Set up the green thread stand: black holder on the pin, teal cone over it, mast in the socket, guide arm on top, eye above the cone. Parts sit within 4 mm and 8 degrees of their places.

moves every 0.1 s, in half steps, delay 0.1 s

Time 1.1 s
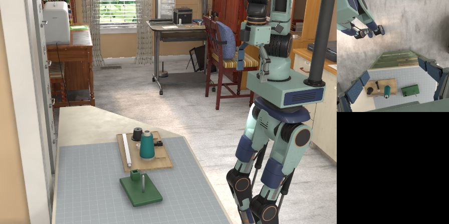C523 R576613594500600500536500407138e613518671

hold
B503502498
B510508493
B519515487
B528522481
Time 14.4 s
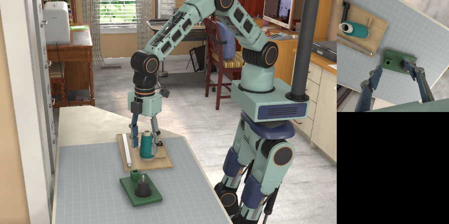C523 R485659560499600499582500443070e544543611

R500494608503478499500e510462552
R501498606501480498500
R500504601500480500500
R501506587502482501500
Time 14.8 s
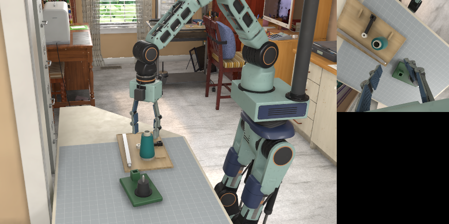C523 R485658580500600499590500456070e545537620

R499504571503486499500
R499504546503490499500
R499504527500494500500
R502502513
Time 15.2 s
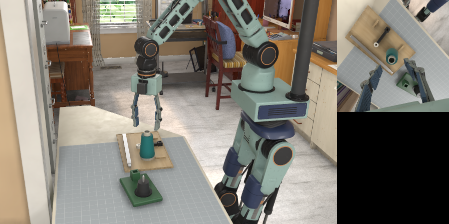C523 R485659596500600500594500466070e546534628

R501500504
hold
hold
R501508498
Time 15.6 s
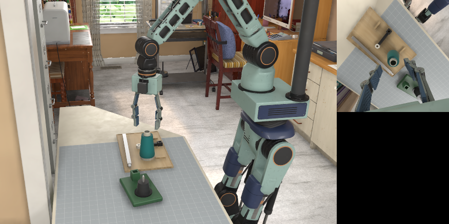C523 R485660598500600499594500467070e546533629

R501518498503500499500
R501534498
R501546498
R500548500
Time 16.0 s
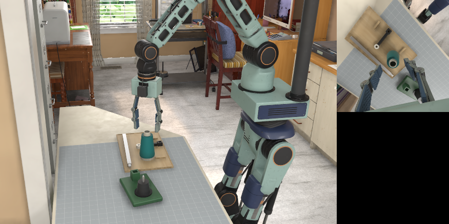C523 R485663597500600500594500467070e544535628

R500538500
R500524500
R500512500
hold
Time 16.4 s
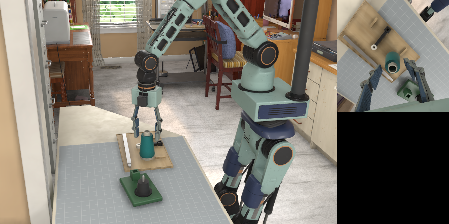C523 R485672597500600500594500467070e540539626

hold
R500500500500502500464
hold
hold
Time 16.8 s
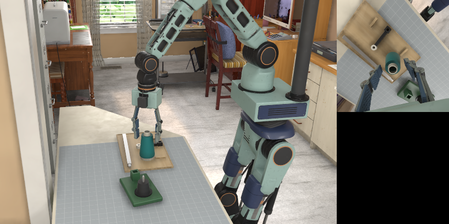C523 R485672597500600500594500466067e540539626

hold
hold
hold
hold
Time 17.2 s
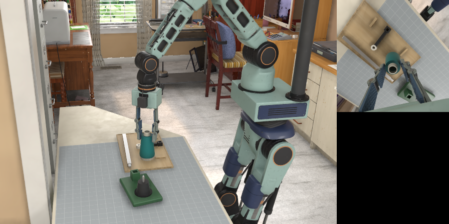C523 R485672597500600500594500466045e540539626

hold
R499494496
R499486489
R501474473
R499466453
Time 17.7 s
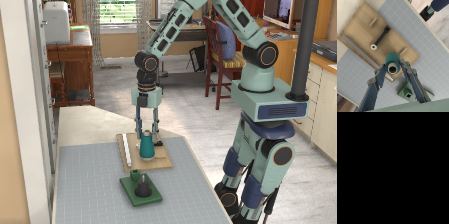C523 R485671596500600500594500466045e540539625

R499458432
R498456417
R499456407
R499458403
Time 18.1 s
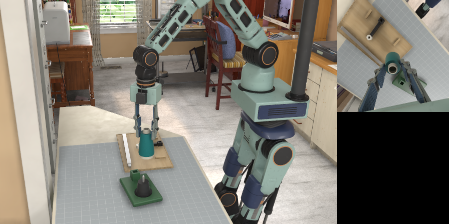C523 R485662580500600501594500466045e544539619

R497458400
R497462400
R497468400500498500500
R498474404
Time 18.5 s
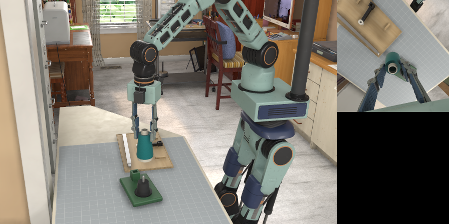C523 R485654561501600501594500466045e544543612

R501482416
R501490433
R498498455
R498502474
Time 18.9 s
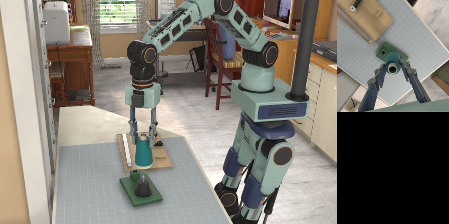C523 R485650543501600502594500467045e542551602

R499502489
hold
hold
hold
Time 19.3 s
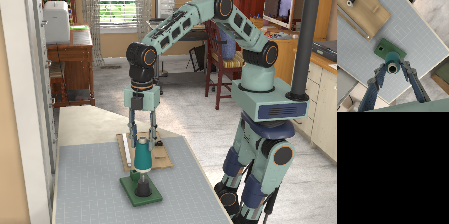C523 R485650540501600501594500467045e542553600

R499506489
R501510479
R502516475
R501516479498500499500
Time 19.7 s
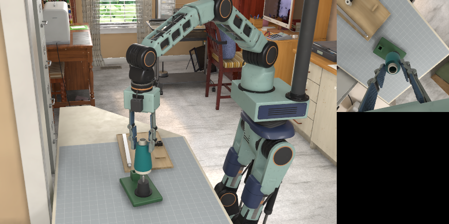C523 R485651538501600501594500467045e541555599

R501526490
R499538497
R500550500
R500552500
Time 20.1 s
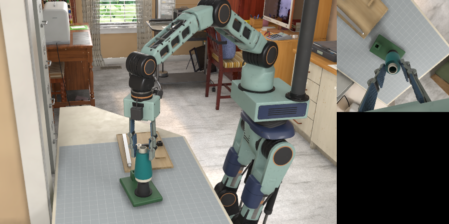C523 R485657535501600500594499467045e540559597

R500546500
R500534500
R500522500
R500512500
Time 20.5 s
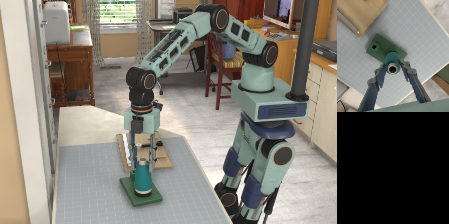C523 R485668535501600500594499467045e538564595

hold
hold
R500504500500500500525
hold
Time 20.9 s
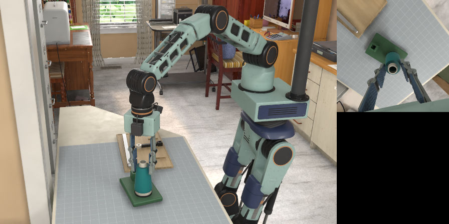C523 R485669535501600500594499467045e538564595

hold
hold
hold
hold
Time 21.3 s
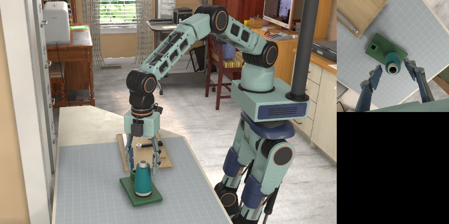C523 R485669535501600500594499467070e538564595

R500494500
R499486502
R498470506
R498452512502498501500
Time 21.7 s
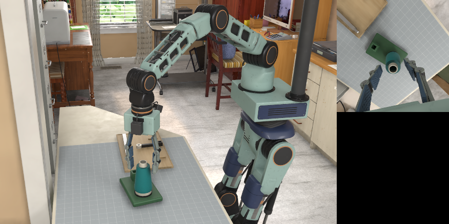C523 R485666535501600500594499467070e539562596

R494440525504496501500
R490438543506496502500
R484448562508494501500
R480466580509490499500
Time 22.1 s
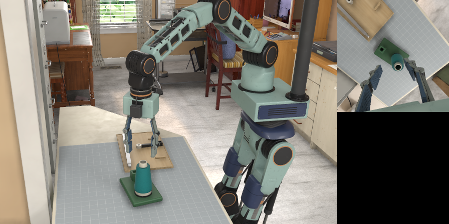C523 R483654542499600503595501469070e540556599

R476492591511490499466e501474528
R475512595515488501500
R475526595516486501500
R474534597516484501500
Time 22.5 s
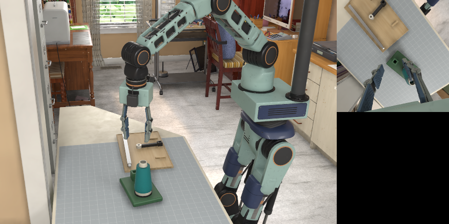C523 R478654562499599512598504478053e541550606

R474540597519484500500
R475546593522482499500
R475550589522480499500
R476552591522480499500
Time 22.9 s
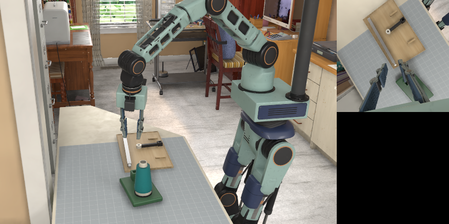C523 R472663582496597525600506492036e538551609

R477552587524480497500
R477554587527478496500
R479550577522480497500
R482542566520484498500
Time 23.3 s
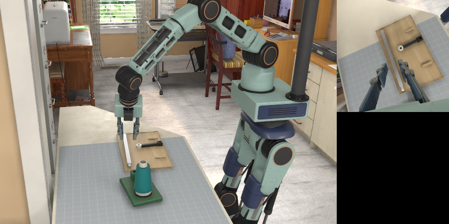C523 R467675601494591541600503509036e533556608

R486530548515488499500
R493520527511492499500
R495510515506496500500
R500504506503498499500
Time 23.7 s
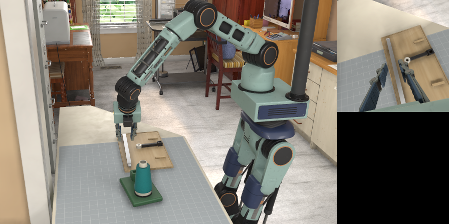C523 R464681611491586549599501517036e530562606

hold
hold
hold
R499510497
R499522497
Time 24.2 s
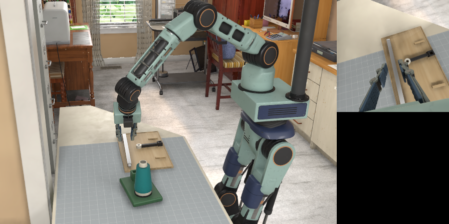C523 R464681611491586550598500517036e530562607

R501534496
R501538496
R501528498
R500514500497500501500
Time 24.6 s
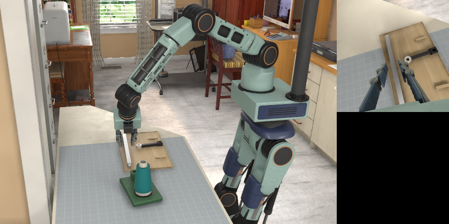C523 R464688610491586550599500517036e528567605

R500504500
hold
hold
R500500500500500500464
hold
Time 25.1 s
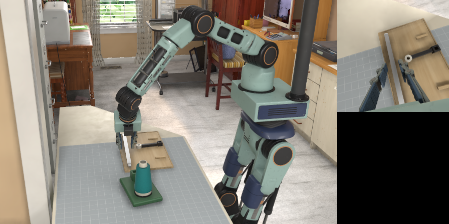C523 R464689610491587549599501517036e528567605

hold
hold
hold
hold
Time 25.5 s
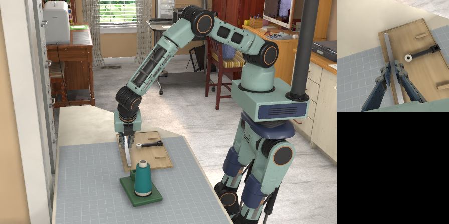C523 R464689610491587549599501517014e528567605

hold
hold
R500494500
R501486498497500497500
R503476492489500494500
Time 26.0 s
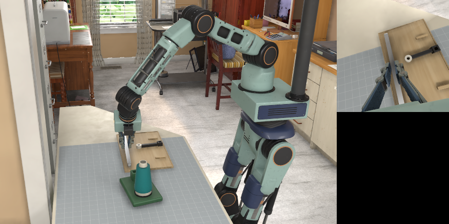C523 R464688610491587549598500517013e528567605

R502468488483500494500
R504460482475498492500
R506458475470498488500
R506458468468498487500
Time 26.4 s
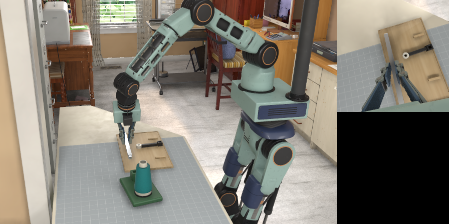C523 R465681607496593535598498518013e528560612

R508460465466498487500
R508460463465496486500
R508462463465496486500
R506462462464498488500
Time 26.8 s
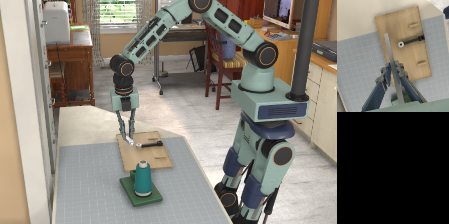C523 R467672599504599511597493522013e527552625

R509464461464498488500
R509466459464496488500
R508466456463496490500
R508468458463498490500
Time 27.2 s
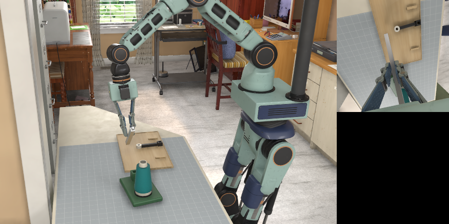C523 R469664590513598484596491526013e526550637

R508468458463498490500
R508468456463498490500
R509468454463498490500
R511470455463498490500
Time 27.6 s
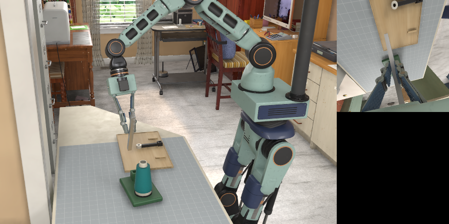C523 R470657581520589459595492530013e523551647

R509472454463498492500
R509474453463498492500
R510478451465498492500
R509490453465498492500
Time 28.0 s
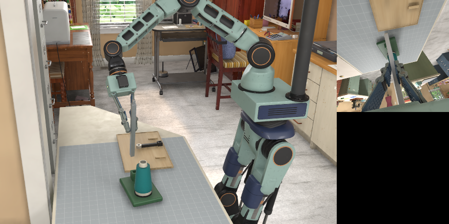C523 R472651571526573437594495533013e520556656

R510498457465498492500
R508506465468500494500
R506510475474500496500
R503510484482500498500
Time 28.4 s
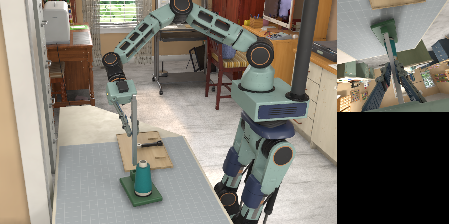C523 R474651562530553421594499535013e513569664

R501508492490500499500
hold
R503502499
hold
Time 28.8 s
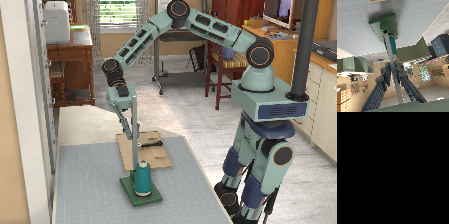C523 R474652561530549419594500535013e512573665

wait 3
R499504502498500499500
R497508503
R497516501e497508497
R500520500e496508494
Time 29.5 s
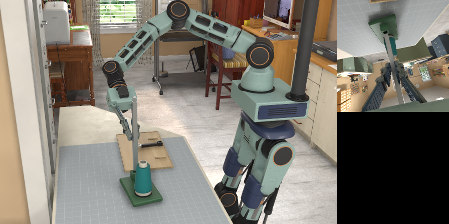C523 R474653561531549418594500535013e512574666

R500524500
R499526502
R500528500
R500524500
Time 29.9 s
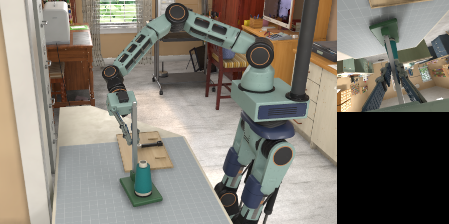C523 R474659561531549418594500535013e510577665

R500518500
R500512500
hold
hold
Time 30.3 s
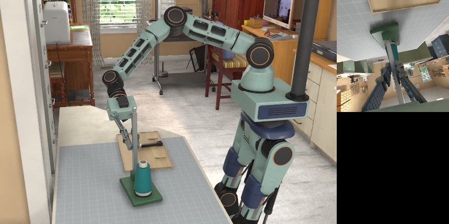C523 R474662561531549418594500535013e510579665

R500500500
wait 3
R500500500500500500523
hold
hold
